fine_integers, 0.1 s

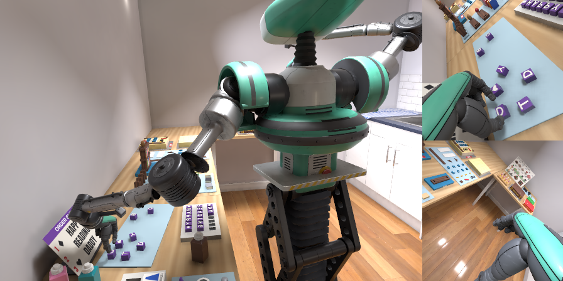R 413 -241 526, 0 0 -100, 100 0 0, 96, tips 15 -12 123, 21 106 124, 4 106 125, -13 107 122, -28 104 102. L 163 622 55, 0 0 -100, -95 31 0, 18, tips 15 -23 124, 16 -70 125, 7 -43 74, -10 -41 66, -21 -39 59. Base. Camera -696 509 606, 93 -28 -25, -30 -95 -5
41316,-24054,52612,-22200,-22215,13,9600,1493,-1202,12307,2112,10563,12424,394,10632,12533,-1255,10667,12163,-2816,10435,10223,16318,62161,5535,18383,-25448,47,1809,1528,-2339,12410,1567,-6972,12491,662,-4322,7413,-980,-4064,6556,-2109,-3926,5932,0,0,0

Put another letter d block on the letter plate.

41353,-24092,52591,-22198,-22212,18,9600,1492,-1200,12307,2112,10562,12425,393,10631,12533,-1256,10666,12164,-2816,10434,10224,16288,62439,5246,18475,-25400,-28,1811,1541,-2324,12412,1565,-6964,12488,659,-4318,7418,-982,-4066,6538,-2169,-3935,5884,-4,2,3
